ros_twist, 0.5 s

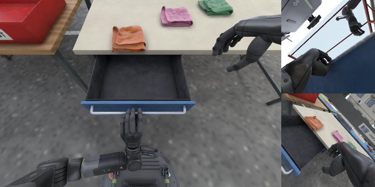R 441 -233 928, 8 3 -100, 93 35 8, 43, tips 15 18 124, 21 76 125, 4 76 126, -13 76 122, -28 78 109. L 352 17 740, 97 1 24, 24 0 -97, 0, tips 16 -45 123, 28 -56 124, 4 -56 124, -12 -60 121, -26 -59 108. Base. Head 0 45. Camera 215 -1 1151, 47 0 -88, 0 -100 0

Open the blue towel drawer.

right_twist: {linear: {x: 0.000, y: 0.000, z: 0.000}, angular: {x: 0.00, y: 0.00, z: 0.00}}
right_gripper: {position: 0.044}
right_thumb: {thumb_x: 0.000, thumb_y: 0.000, thumb_z: 0.000}
right_index: {index_x: 0.000, index_y: 0.000, index_z: 0.000}
right_middle: {middle_x: 0.000, middle_y: 0.000, middle_z: 0.000}
right_ring: {ring_x: 0.000, ring_y: 0.000, ring_z: 0.000}
right_little: {little_x: 0.000, little_y: 0.000, little_z: 0.000}
left_twist: {linear: {x: -0.024, y: 0.000, z: -0.001}, angular: {x: 0.00, y: 0.00, z: 0.00}}
left_gripper: {position: 0.000}
left_thumb: {thumb_x: 0.000, thumb_y: 0.000, thumb_z: 0.000}
left_index: {index_x: -0.001, index_y: 0.002, index_z: -0.001}
left_middle: {middle_x: 0.000, middle_y: 0.000, middle_z: 0.000}
left_ring: {ring_x: 0.001, ring_y: 0.003, ring_z: -0.001}
left_little: {little_x: 0.000, little_y: 0.000, little_z: 0.000}
cmd_vel: {linear: {x: 0.000, y: 0.000}, angular: {z: 0.000}}
head: {pan: 0.00, tilt: 0.00}
